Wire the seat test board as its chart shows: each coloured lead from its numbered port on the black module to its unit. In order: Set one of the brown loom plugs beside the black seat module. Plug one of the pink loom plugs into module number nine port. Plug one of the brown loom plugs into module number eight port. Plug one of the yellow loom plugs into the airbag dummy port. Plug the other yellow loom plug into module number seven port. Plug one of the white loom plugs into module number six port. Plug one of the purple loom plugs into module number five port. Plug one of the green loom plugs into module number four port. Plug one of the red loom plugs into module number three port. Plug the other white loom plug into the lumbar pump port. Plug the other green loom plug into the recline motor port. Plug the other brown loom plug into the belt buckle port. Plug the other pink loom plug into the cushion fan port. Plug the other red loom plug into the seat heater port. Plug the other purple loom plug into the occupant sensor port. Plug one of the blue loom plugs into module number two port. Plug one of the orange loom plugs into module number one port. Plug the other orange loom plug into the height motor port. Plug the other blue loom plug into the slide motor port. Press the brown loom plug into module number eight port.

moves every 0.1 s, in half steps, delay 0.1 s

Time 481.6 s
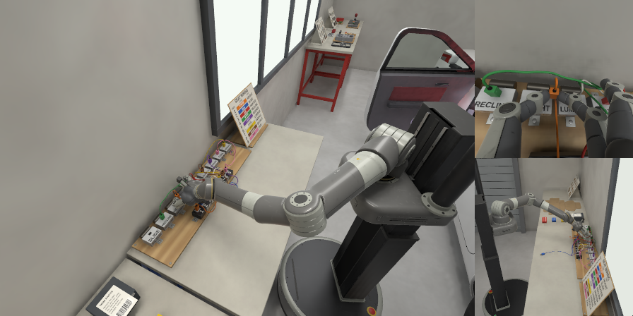C541 R428719435434563540543488589013t500480676i530594677m500517678r470594677e545636350

R492500478
R490500475500498500500
R488500476500496500500t500507498m500490497
R491498479500496500500t500508497m500488495
R492498483500496500500t500510496m500486494
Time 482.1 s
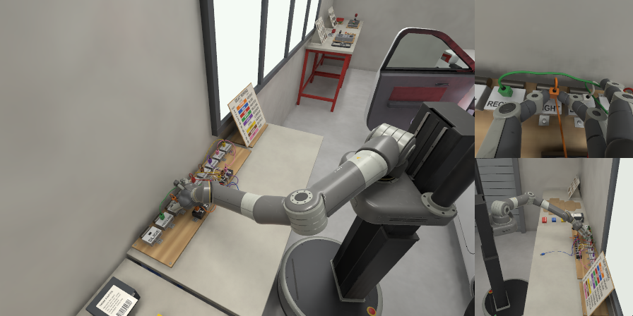C541 R425719429433563539541488590013t500480676i530594677m500517678r470594677e545634350

Rt500511496m500484494
Rt500507498m500490497
R501500502t500506498m500491497
hold
hold
hold
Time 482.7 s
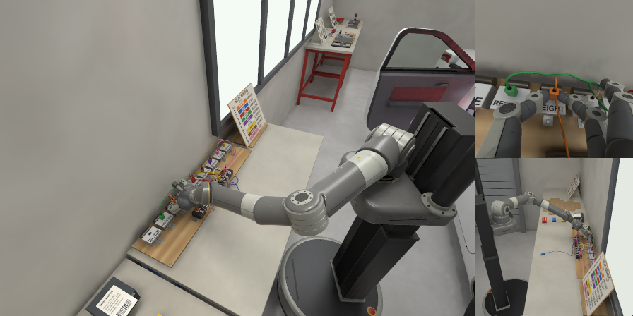C541 R425718427433563538540488591013t500480676i530594677m500516678r470594676e545634349

R500500500
R502492499
R503480495
R510460490
R515436483e519456472
R517422476497500500500e520440471
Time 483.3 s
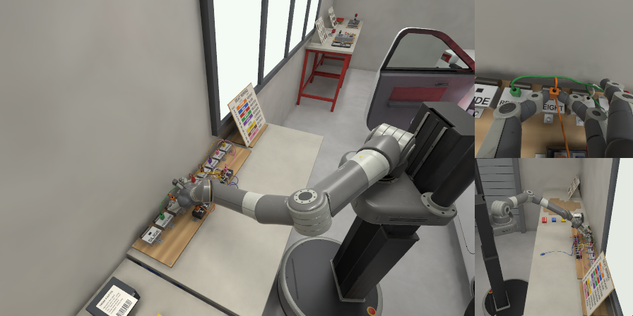C541 R426712426433563538540488591013t500480676i530594677m500516678r470594676e546631347

R515418475t500508497m500489496e517428473
R513420474500500500500t500509497m500487495e519424479
R511420473t500510496m500485494e520422484
R511418473t500512495m500483493e523422487
R510414471t500513495m500481492
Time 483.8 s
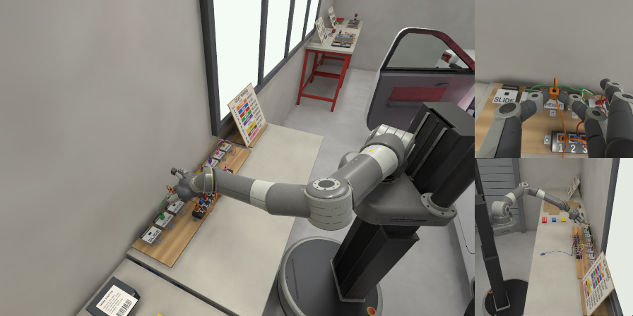C541 R430689418432563537540489591013t500480676i530594677m500516678r470594676e552612340

R510418474m500480492
R509418472t500513495
R508416475498500501500e531454488
R508416475
R505420475
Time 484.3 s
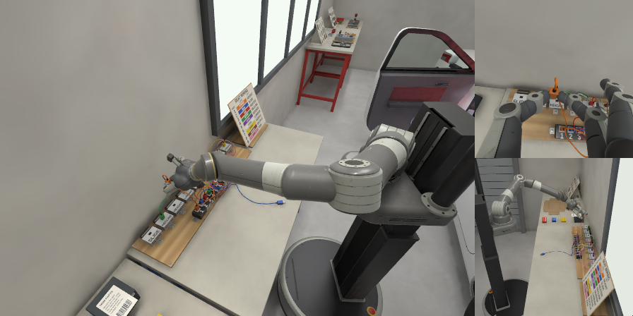C541 R433666411432563537540490591012t500481676i530594677m500516677r470594676e560594337

R505428478
R503442482499500498500
R503458487t500511496m500484494
R501476494t500510496m500486494
R499490498t500506498i500499500m500492497r500499500
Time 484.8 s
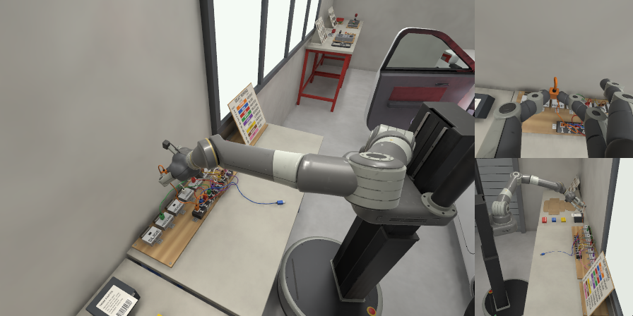C541 R434650405432564536539490591012t500481676i530594677m500516678r470594676e566588334

R499498498
Ri500501500m500491497
Ri500501500r500501500
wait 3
R501496517
R503492536
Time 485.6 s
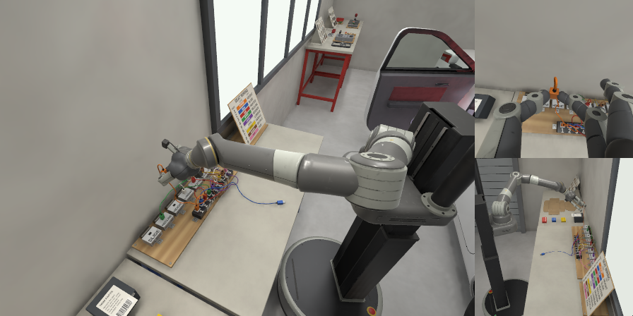C541 R434650405432564536539490591013t500480676i530594677m500517678r470594677e567588334

R503486562e483470529
R504482581e476464540
R506484590m500489496
R511488589t500508497m500487495
R516494590t500509496m500485494
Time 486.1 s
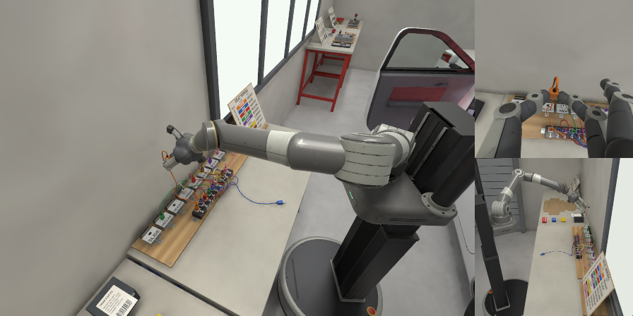C541 R435646423432564536539490591013t500480676i530594677m500516678r470594677e561579343

R522502590t500511496m500484493e479468550
R525510588t500512495m500482492
R527516584t500511496m500484494
R531518583t500509497m500486495
R534522583t500508497m500488496e474506531
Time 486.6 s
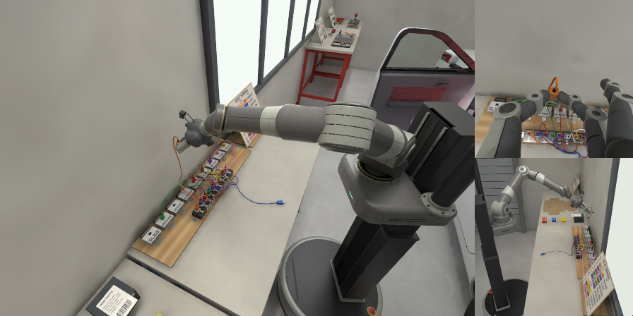C541 R441648447432564536539490591012t500481676i530594677m500516677r470594677e555571358

R533522582t500506498m500491497e470516530
R531522580
R530520576
R527518568
R520514550
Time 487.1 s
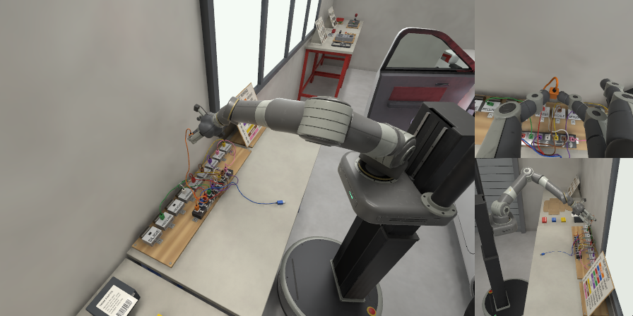C541 R450654470432564536539490591013t500480676i530594677m500516678r470594677e547573368

R514510533
R507504515
R503500503
hold
hold
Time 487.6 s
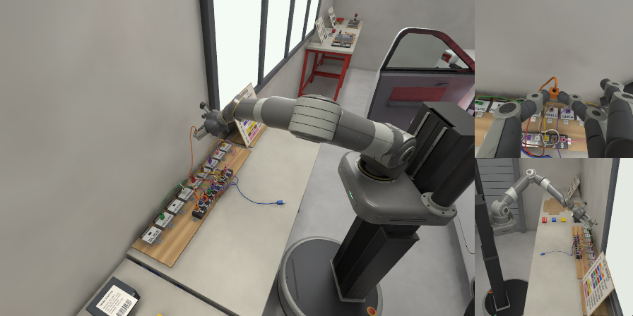C541 R453656478432564536539490591013t500480676i530594677m500516678r470594677e544575372

hold
hold
R503490500
R505478503
R508468507
R509464505
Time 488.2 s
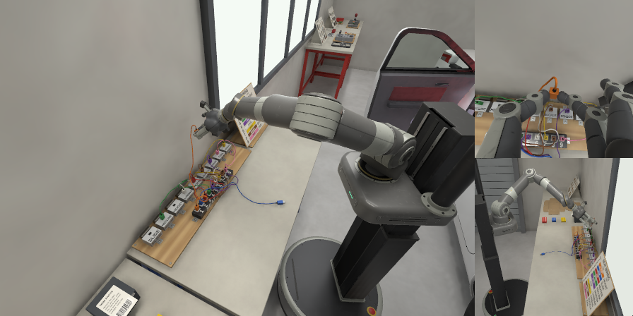C541 R453654478432564536539490591013t500480676i530594677m500516678r470594677e545573372

R509464505
R509466505
R507474505
R504482505
R501490502
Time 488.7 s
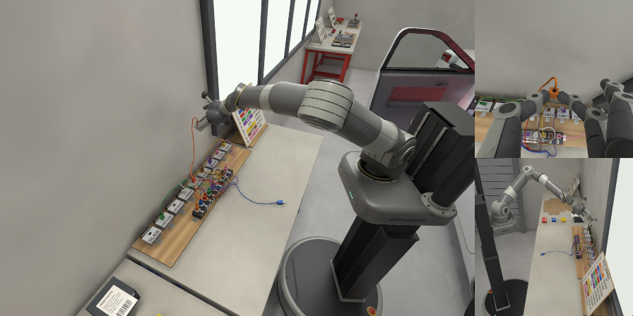C541 R456645479432564536539490591013t500480676i530594677m500516678r470594677e549567374

hold
hold
hold
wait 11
R510490497
R523480494
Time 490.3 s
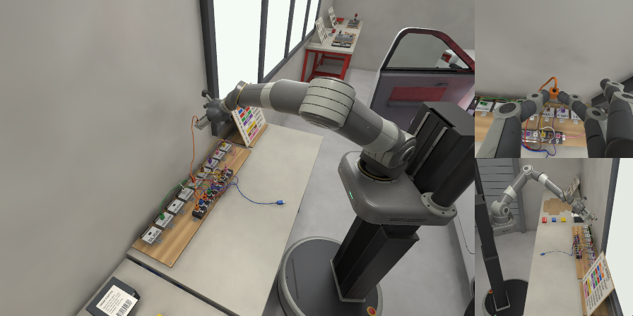C541 R456643480432564536539490591013t500480676i530594677m500516678r470594677e549566374

R535472489e527476483
R540466486
R541464487m500490496
R542464489t500508497m500488495
R544464488t500510496m500486494
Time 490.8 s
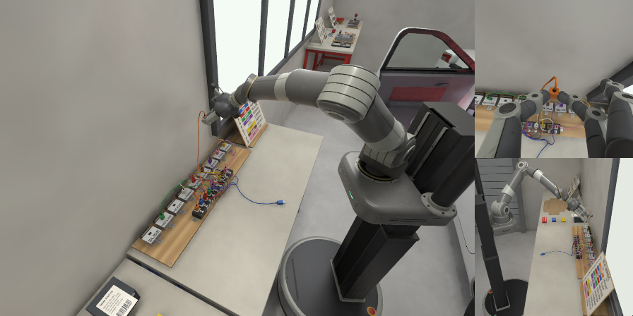C541 R466634476432564536539490591013t500480676i530594677m500516678r470594677e558558370

R541466487t500511496m500484494
R537468488t500512495m500482493
R531472490t500514495m500480492
R523480494m500481492
R515488496t500512496m500484494
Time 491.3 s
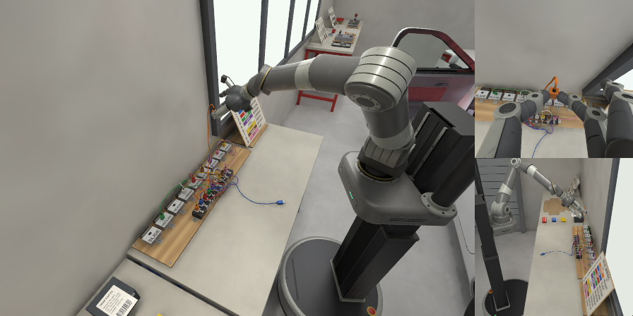C541 R477626473432564536539490591012t500480676i530594677m500515677r470594677e570549367

Rt500510496m500486494
R502500499t500506498i500499500m500492497r500499500
R500500500
hold
Ri500501500r500501500
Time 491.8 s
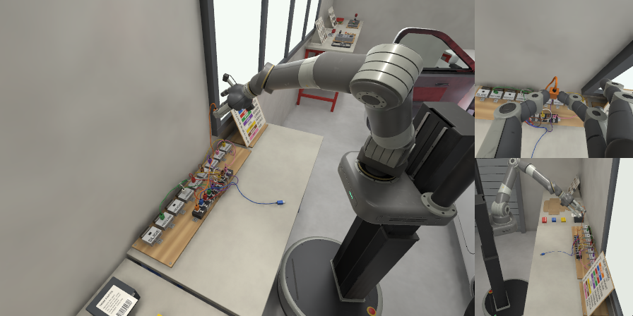C541 R478625473432564536539490591013t500480676i530593677m500516678r470593677e572548367

hold
hold
hold
R491516502
R481536502
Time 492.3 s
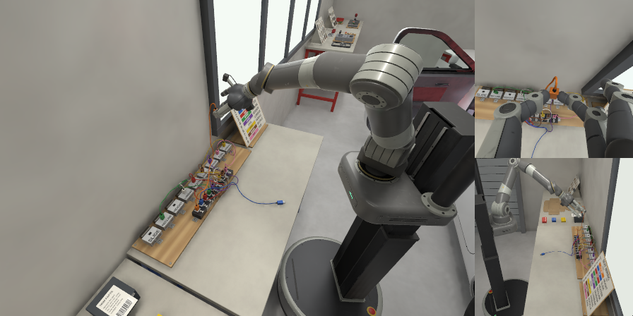C541 R478625473432564536539490591013t500480676i530595677m500516678r470595677e572548367

R467560504500502500500
R457578504e432562493
R454584504501502502500t500507497m500490496e430574493
R454586504t500508497m500488496
R454586504500502503500t500510496m500486494
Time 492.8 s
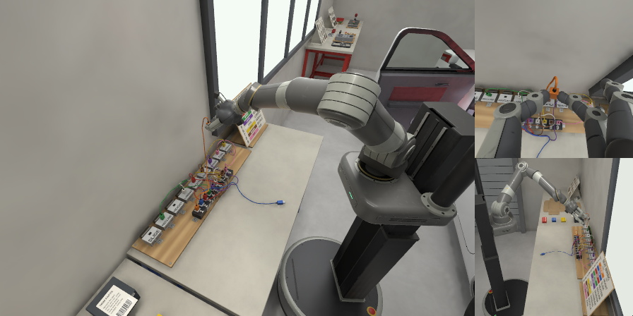C541 R467644474433564537541490591013t500480676i530594677m500516678r470594677e557561367

R454586501500504500500t500511496m500484494
R451584491t500512495m500482493
R451580478501502502500t500513495m500480492
R451574462500502503500m500481492
R451566449
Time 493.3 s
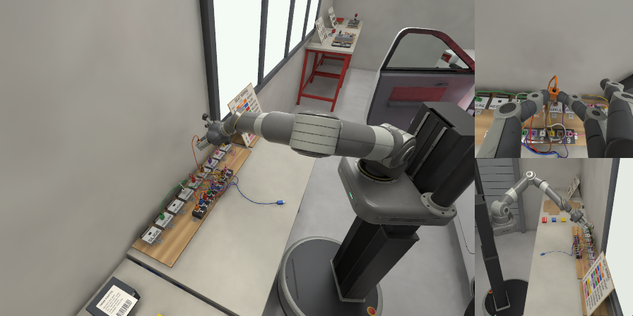C541 R454668471433564539543490590012t500481676i530594677m500515677r470594677e544581366

R452562441501502502500
R453558435
R453552430500502500500
R454546427500502500500t500512496m500484494
R452538425500502500500t500513495m500482493
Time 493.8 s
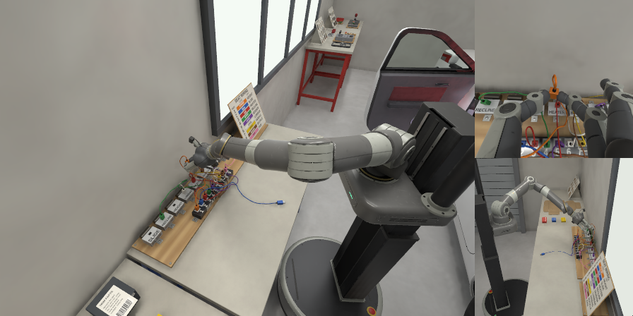C541 R441684454434564540545491589012t500481676i530594677m500515677r470594677e542594359

R451534424500502500500t500509497i500499500m500488496
R451536424498502501500t500507497m500490496r500499500
R455542428498502501500t500506498m500492497
R459558440500502500500i500501500
R465572454t500507497m500490496r500501499
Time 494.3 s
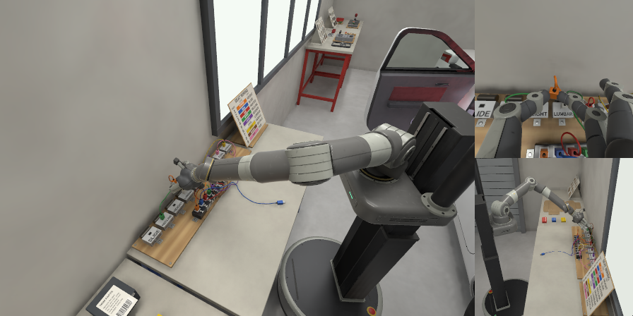C541 R427696434435563541547491588013t500480676i530593677m500516678r470593677e542597358

R476576470500502500500
R485568481t500508497m500488496
R491550489t500510496m500486495
R495534494498500501500t500511496m500484494
R497516497t500510496m500487495
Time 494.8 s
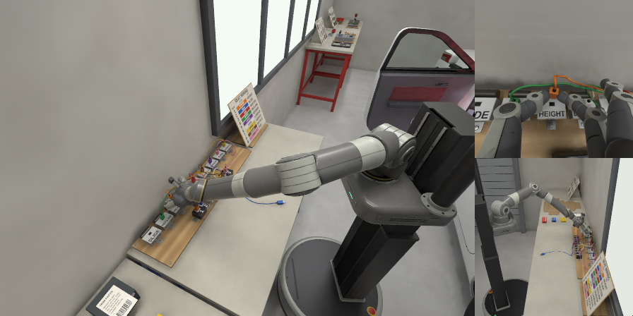C541 R422713427435564542548491587012t500480676i530595677m500516678r470594676e537610361

Rt500506498i500499500m500492497r500500501
hold
hold
R500500500i500501499r500499500
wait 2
R505506503502494499500
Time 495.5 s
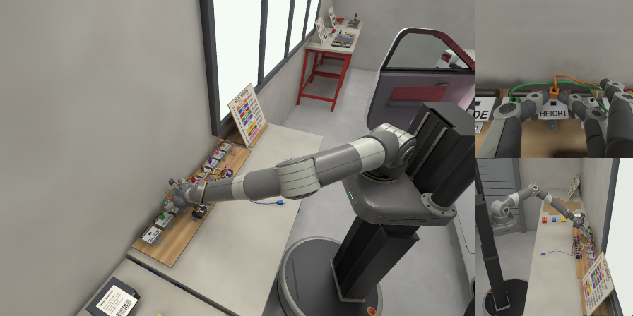C541 R422715427435564542548492587013t500480676i530594676m500516678r470594677e537612361

R512508506502486499500
R514508504502484499500t500507497m500491496r500501500
R511504501503486500500t500507498m500491497
R507508502503492500500
R501512502
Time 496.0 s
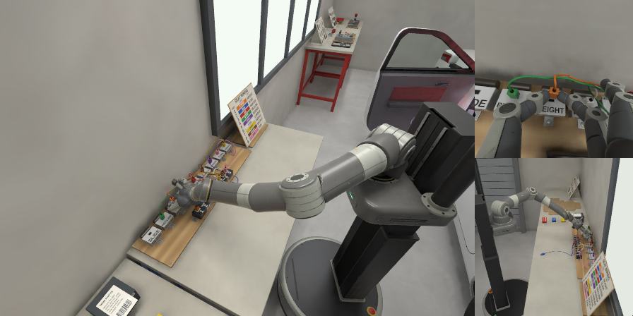C541 R424716427432564537540490591013t500480676i530594676m500516678r470595676e541623353

R500512500500498500500
R501510502500496500500
R501508502500494500500
R501510502498494501500
R501512502500496500500t500507497m500490496
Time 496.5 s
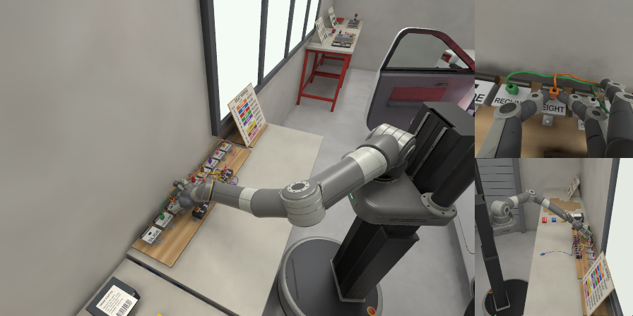C541 R425719428431564534535489593013t500480676i530594676m500516678r470595676e542628352

R500514503500496500500t500509497m500488496
R498508501t500508497m500490496
Rt500507498m500492497
Rt500496502i500510496m500507504r500509495
Rt500500502i500530481m500503504r500530480
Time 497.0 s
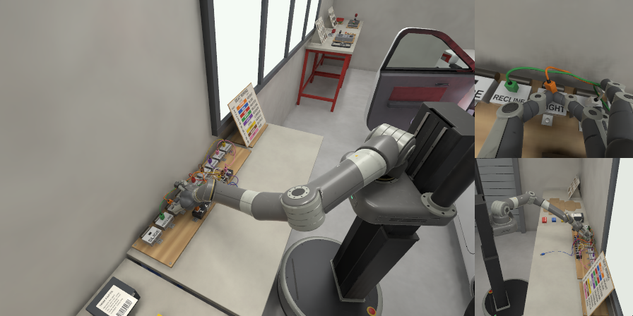C541 R425721428429564531532489594000t500487674i530595676m500507674r470595676e543632352

Rt500501502m500501503
Rt500503501m500497501
Rt500504500m500495500
Rt500505500m500494500
Rt500501499m500498499
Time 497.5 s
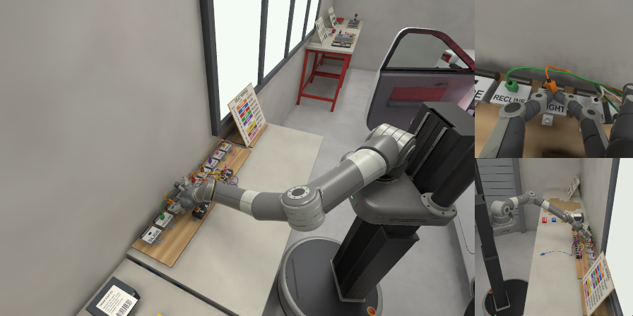C541 R425721428429564531532489594000t500487676i530623658m500509679r470623658e543632352

R504496499t500498500m500502499
R509488495t500492500m500508499
R515476493t500489500m500513500
R521468491t500489500m500512500
R521464491
